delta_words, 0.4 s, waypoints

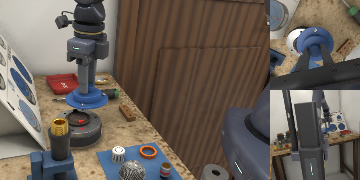R -87 273 584, 0 100 0, 29 0 96, 29. Camera 392, 5 42 90, 99 -11 0

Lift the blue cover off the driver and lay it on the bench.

R right 22 down 44 away 73 tipaway 0 close 8
